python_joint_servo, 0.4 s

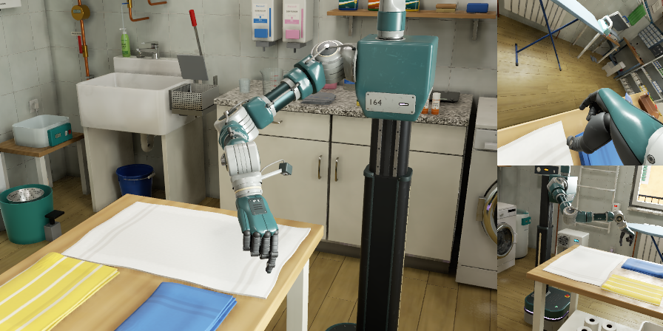R joints 54 38 -53 78 67 -61 -19, 652 -152 957, 2 -7 -100, 70 71 -3, 38, tips 15 10 124, 15 83 125, 6 43 75, -10 40 67, -21 39 59. Torso joints 787. Camera 1655 241 1566, -87 -36 -34, -38 92 -1
arm.servo_j([0.946, 0.657, -0.917, 1.354, 1.172, -1.071, -0.336])
arm.gripper.move(0.038)
arm.move_thumb(0.015, 0.010, 0.124)
arm.move_index(0.015, 0.083, 0.125)
arm.move_middle(0.006, 0.043, 0.075)
arm.move_ring(-0.010, 0.040, 0.067)
arm.move_little(-0.021, 0.039, 0.059)
torso.move(0.787)

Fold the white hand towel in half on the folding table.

arm.servo_j([0.929, 0.657, -0.888, 1.332, 1.240, -1.064, -0.366])
arm.move_index(0.015, 0.084, 0.125)
arm.move_ring(-0.010, 0.040, 0.066)
